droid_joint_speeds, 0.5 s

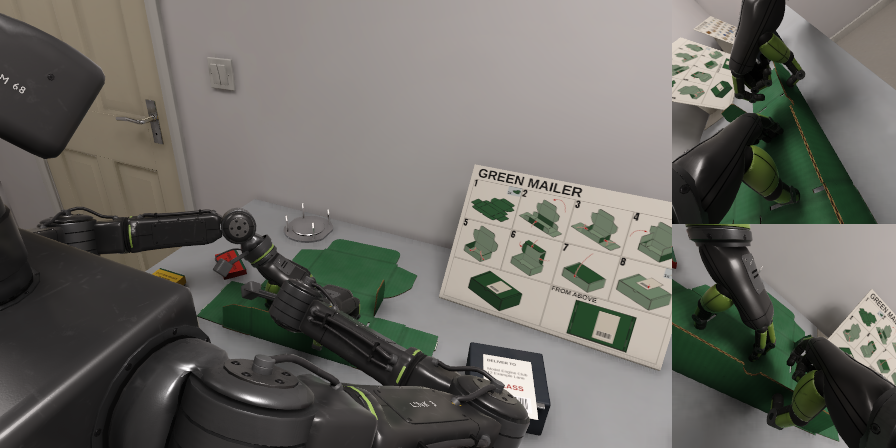R joints 53 30 -78 115 10 -86 78, 478 -58 866, 20 0 -98, 98 2 20, 30, tips 18 15 107, 16 77 108, 6 44 75, -10 40 66, -21 39 60. L joints 62 30 -75 82 88 -56 -41, 505 49 835, 3 0 -100, -15 99 0, 88, tips 7 3 123, 18 -99 124, 1 -102 123, -13 -98 122, -28 -98 105. Torso joints 426. Base. Camera -121 -380 1488, 77 40 -50, 45 -89 -1

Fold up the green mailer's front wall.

[0.06, 0.03, 0.02, 0.03, 0.09, 0.00, -0.06, 0.54, -0.009, -0.026, 0.036, -0.001, 0.021, 0.034, 0.000, 0.000, 0.000, 0.000, 0.000, 0.000, 0.000, 0.000, 0.000, 0.00, 0.00, 0.00, 0.00, 0.00, 0.00, 0.00, 0.12, 0.000, 0.000, 0.000, 0.000, 0.000, 0.000, 0.000, 0.000, 0.000, 0.000, 0.000, 0.000, 0.000, 0.000, 0.000, 0.000, 0.000, 0.000, 0.000]
